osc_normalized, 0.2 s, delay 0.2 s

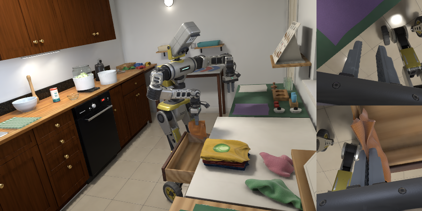R 329 -179 850, 0 0 -100, 44 -90 0, 2. L 321 269 952, 0 0 -100, -47 -89 0, 24. Base. Camera 1307 -1334 1501, -72 62 -31, 68 72 -14

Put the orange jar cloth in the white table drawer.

[0.000, -0.001, -0.032, 0.000, 0.000, 0.000, 1.00, 0.000, 0.000, 0.000, 0.000, 0.000, 0.000, 0.56, 0.000, 0.000, 0.000]
